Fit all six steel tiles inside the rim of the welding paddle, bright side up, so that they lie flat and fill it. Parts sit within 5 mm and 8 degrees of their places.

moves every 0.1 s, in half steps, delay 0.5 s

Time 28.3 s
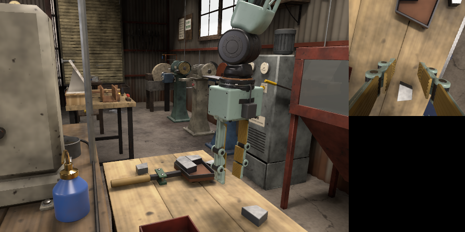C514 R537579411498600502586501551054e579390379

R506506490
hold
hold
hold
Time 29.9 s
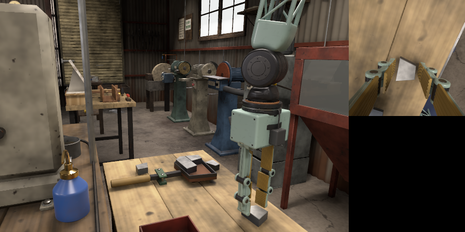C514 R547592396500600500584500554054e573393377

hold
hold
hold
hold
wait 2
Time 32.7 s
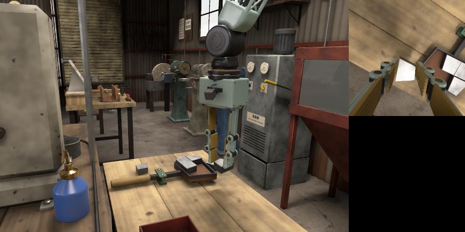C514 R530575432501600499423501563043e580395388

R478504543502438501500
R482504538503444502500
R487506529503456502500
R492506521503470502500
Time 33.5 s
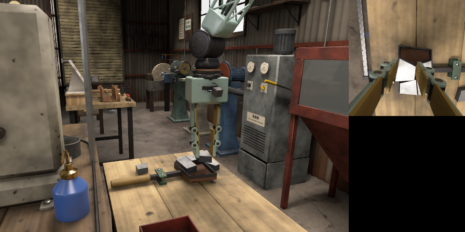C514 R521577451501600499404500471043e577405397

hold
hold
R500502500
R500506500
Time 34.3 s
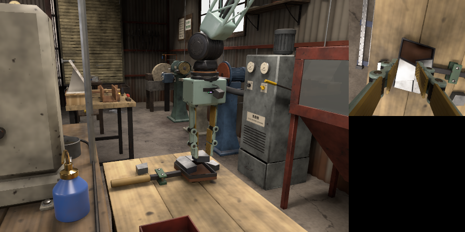C514 R520578453500600500408500462043e577406398

R499508502
R498506499
R498506499
R500506500
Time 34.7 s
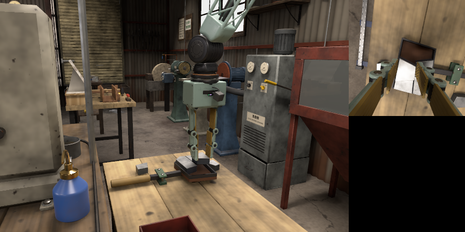C514 R520580453500600500408500462043e576407398

R499506502
R500508500
R500504500
hold
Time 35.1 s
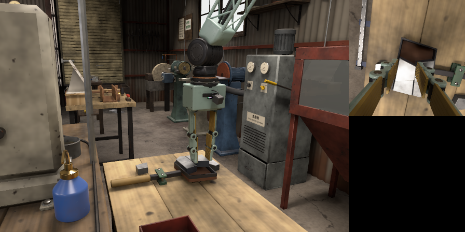C514 R520582453500600500408500462043e575409399

hold
hold
R500500500500500500510
R500500500500500500507
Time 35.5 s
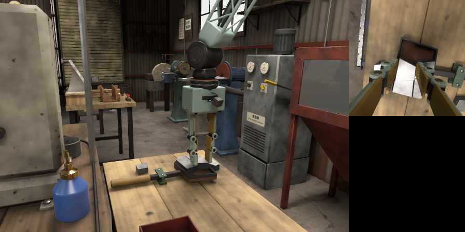C514 R520585453500600500408500462043e575410400

hold
hold
hold
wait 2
R503482502500506500500
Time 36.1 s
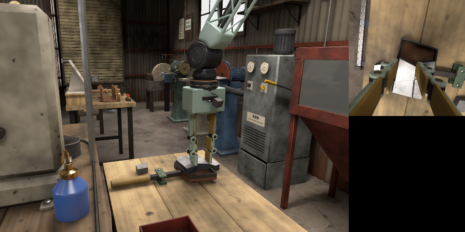C514 R520584453500600500408500462050e575410400

R506466506500516500500
R513466513500534500500
R520482521498552499503
R524496526498564499500
R523498528500568500500
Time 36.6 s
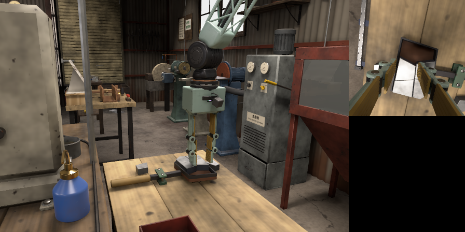C514 R520584453500600500407500463050e575409399

R524502526500568500500
R526502527500568500500
R524506526501566498500
R524508526501566498500
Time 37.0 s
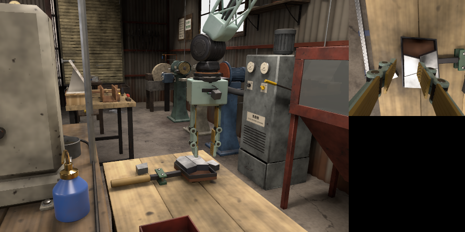C514 R524579457500600500400500497053e579407401

R520508524501560498500
R518510520500552500500
R512512514500538500500
R512514512501526498500
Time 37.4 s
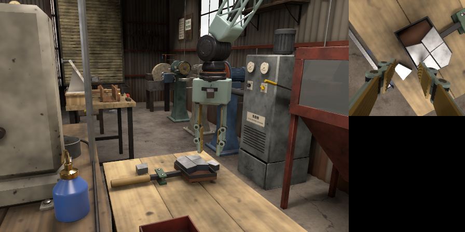C514 R529579463500600500411500546053e582407404

R506508506503514499500
hold
hold
hold
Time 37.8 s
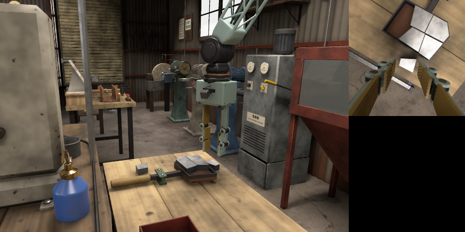C514 R533581467500600499436500576053e584409408

R501518503
R501534503
R501544503
R500536500
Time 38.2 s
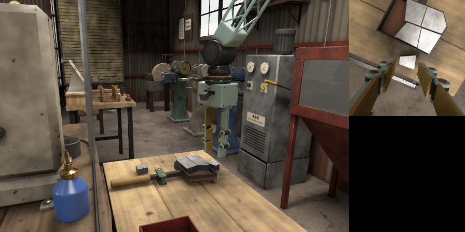C514 R533582468500600500441500580053e584410408

R500526500
R501520498
hold
R500502500
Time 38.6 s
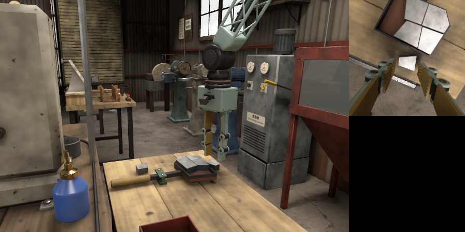C514 R534588468500600500440500580053e582414410

hold
R499500502500500500478
hold
hold
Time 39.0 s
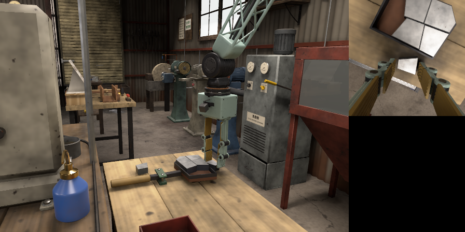C514 R534593468500600500440500580053e581416411

hold
hold
hold
hold
hold
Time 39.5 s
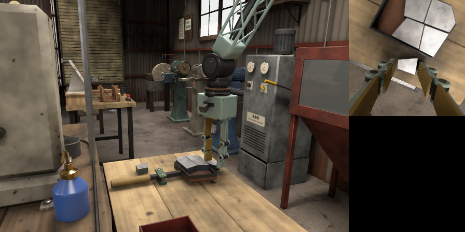C514 R534593468500600500440500580049e581416412

R500476500
R498452496500504500500
R490434485500524500500
R482438472498548499500
R477450465498562499500
R473466463498566499500
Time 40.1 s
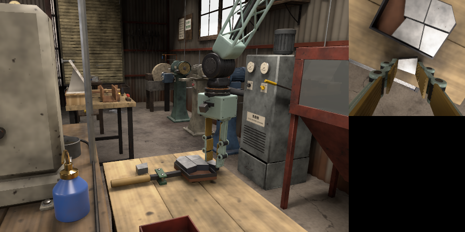C514 R534593468500600500440500580043e582415411

R472480462500566500500
R475486461499568502500
R475490461499568502500
R473492463497568501500
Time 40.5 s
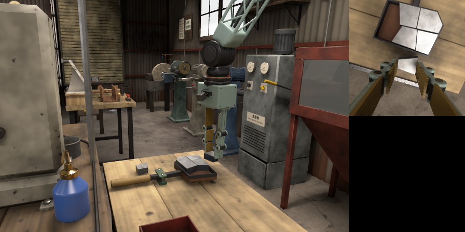C514 R531580465500600500461500592043e583407404

R473496463498568499500
R475498461500568500500
R473500460499568502500
R473502463499566502500
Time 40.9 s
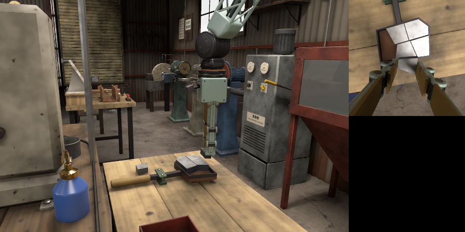C514 R525576456500600501511499599043e580403398

R476506467497560501500
R481508470499552502500
R486510477499540502500
R489510484499528502500
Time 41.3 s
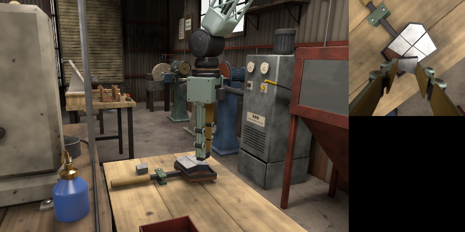C514 R520576448500600501558499582043e576403393

R493506493500514500500
R498502499
hold
hold
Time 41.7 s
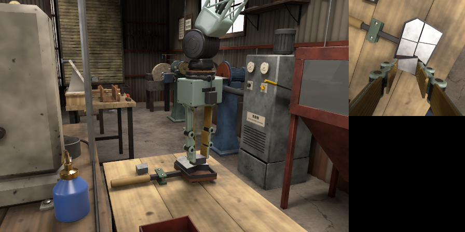C514 R515577441500600500586500551043e573403390

hold
R500498500500502500500
R500500500
R500504500500500500500
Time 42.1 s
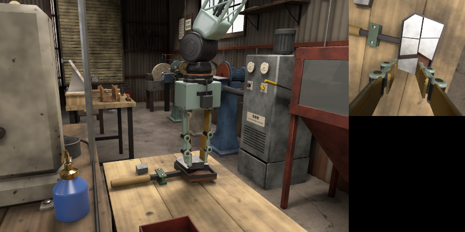C514 R514579440500600500590500543043e572404390

R500508500
R500508500
R500508500
R500508500
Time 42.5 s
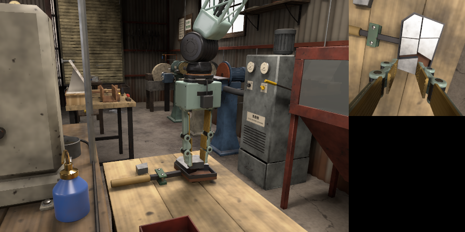C514 R514579440500600500591500542043e572404390

R500510500
R500510500
R500510500
R500508500
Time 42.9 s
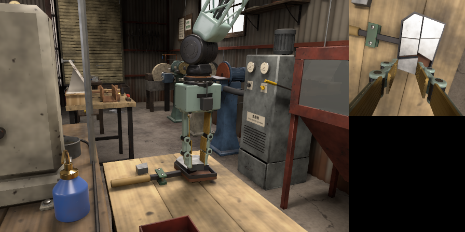C514 R514581440500600500591500542043e571405391

R500508500
R498508499
R498508499
R500508500
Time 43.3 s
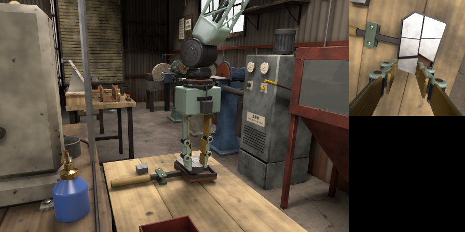C514 R514583440500600500591500542043e570407392

R500506500
hold
hold
R500500500500500500510
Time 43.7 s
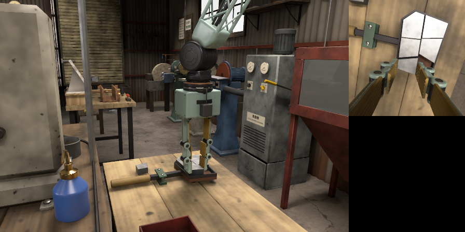C514 R514586440500600500591500542044e569408392

R500500500500500500508
hold
hold
R500496500
R497478501500502500500
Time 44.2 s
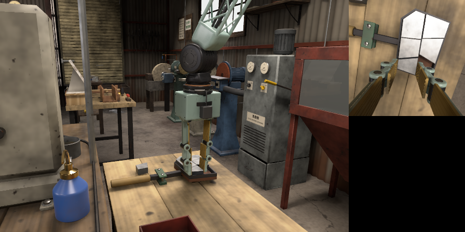C514 R514587440500600500591500542043e569409393

R492460502500506500500
R468460511500526500500
R443474521500550500496
R428490526498562499500
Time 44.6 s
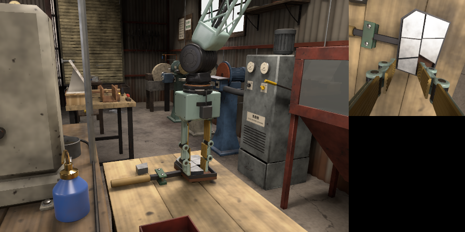C514 R514587440500600500591500542052e569409392

R425494527500566500500
R424498529502566501500
R422502528502566501500
R424504529501566503500
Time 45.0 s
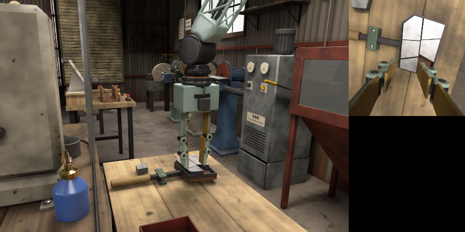C514 R509579442500600501595500530052e569408391

R424506529502566504500
R425508527502566504500
R425512527502564504500
R433514525502558504500
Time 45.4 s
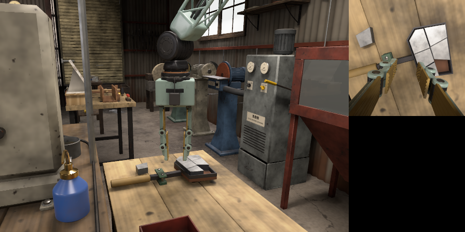C514 R493578447501600500598499482048e561418392

R443514521502550504500
R456514515502538504500
R469518512503526502500
R484512507
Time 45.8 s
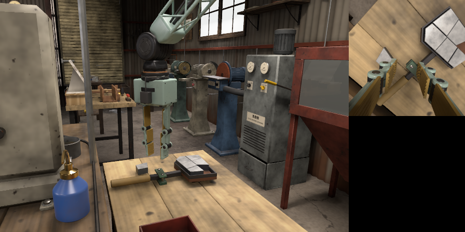C514 R477579453501600499578499437048e554431395

R495506501501504503500
R500498500501500503500
hold
R500502500
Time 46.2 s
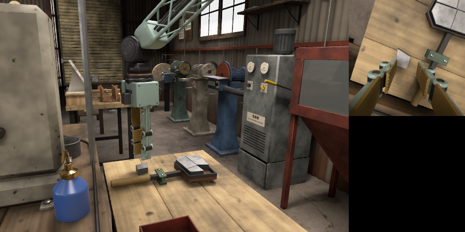C514 R466581458501600499552499415048e549442396

R499518502
R499532502
R499540502
R500534500
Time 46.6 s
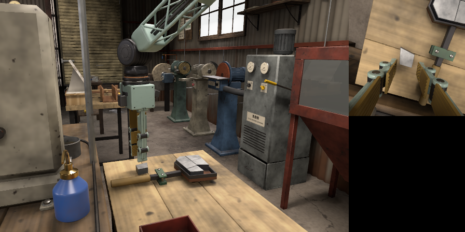C514 R465583458501600500549500413048e549443396

R500526500
R500516500
R500506500
hold
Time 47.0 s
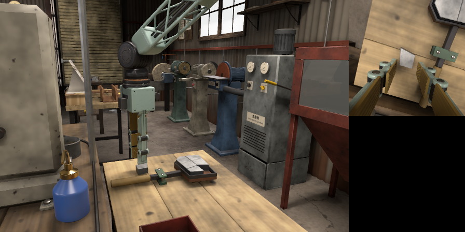C514 R465587458500600500550500413048e548446397

hold
R500500500500500500478
hold
hold
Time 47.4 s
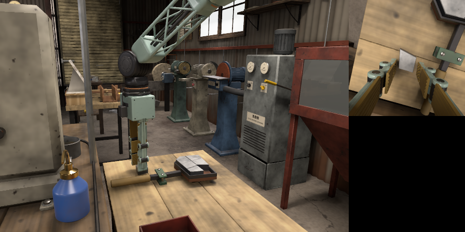C514 R465592458500600500550500413048e547448397

hold
hold
hold
hold
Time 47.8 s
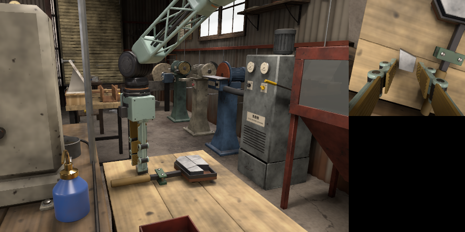C514 R465592458500600500550500413046e547448397

hold
R502478501
R508454498500494500500
R533436492500478500500
R560438483500460500500
R582448477498444499500
R593460475498436496500
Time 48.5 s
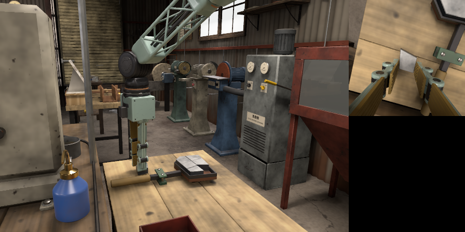C514 R465591458500600500550500413037e547447397

R597478475497434493500
R596484474499434495500
R594490476498434496500
R596492474498434496500
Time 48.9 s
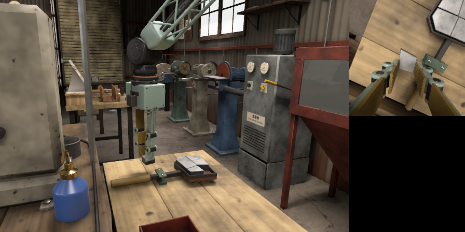C514 R476579455498600502571503430037e555428394

R596498474497434493500
R593500475499436495500
R583504478499442495500
R573506481499450495500
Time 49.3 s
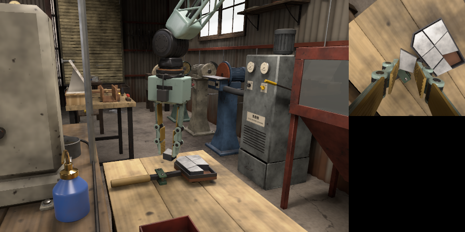C514 R496576450498600502596503472037e566412392

R553508486499462495500
R536510491498474496500
R519506495
R505502499499496497500
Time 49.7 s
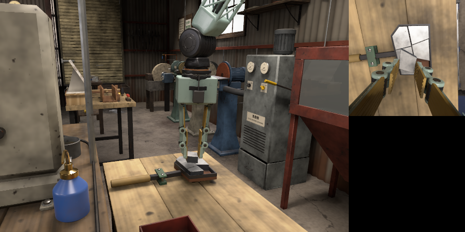C514 R516576444498600501598502519037e575402392

hold
hold
hold
hold
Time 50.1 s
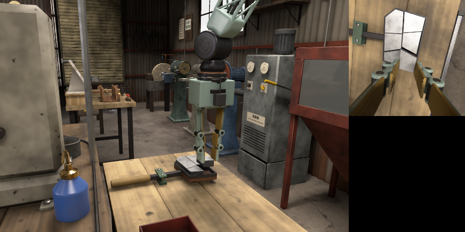C514 R525578442499600500592501538037e578400393

hold
R499496502
hold
hold
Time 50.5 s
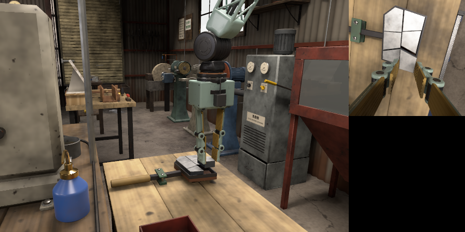C514 R524578442500600500592500539037e577401392

hold
R500500500
R500502500
R500506500
R502508501
R500508500
R500508500
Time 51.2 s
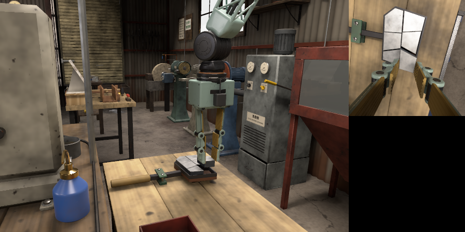C514 R524578442500600500592500539037e578401393

R500508500
R500508500
R497508501
R497508501
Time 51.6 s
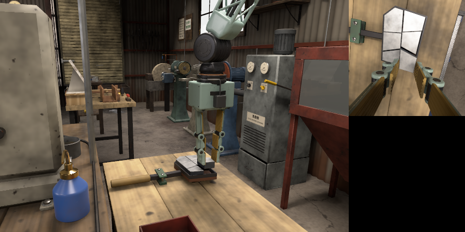C514 R524579442500600500592500539037e577402393

R499508502
R500506500
R500506500
R501504498
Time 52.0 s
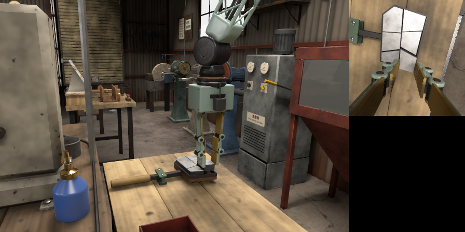C514 R524582442500600500592500539037e576403394

hold
hold
hold
R499500502500500500510
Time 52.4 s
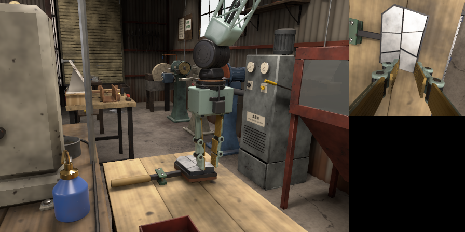C514 R524584443500600500592500539037e575405395

R499500502500500500507
hold
hold
R501498498
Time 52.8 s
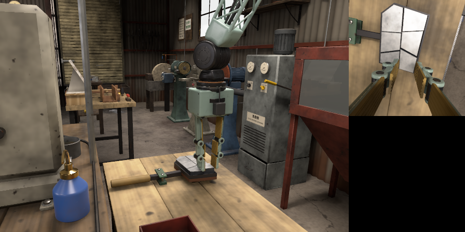C514 R524584442500600500592500539037e575405395

R501482498
R501460498500500500540
R505436496500500500540
R509422494500500500540
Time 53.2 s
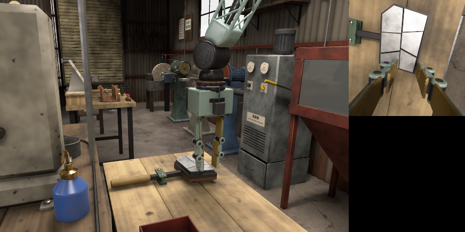C514 R524584443500600500592500539045e575405395

R514414488500500500540
R520416479498500499540
R525430475498500499540
R525444475498500499540
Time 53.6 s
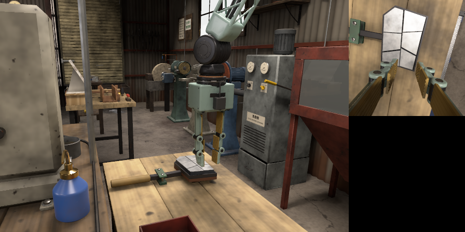C514 R524579442500600500592500539045e577402393

R522462479498500499540
R518474483498500499540
R512488488498500496540
R504496498498500496528
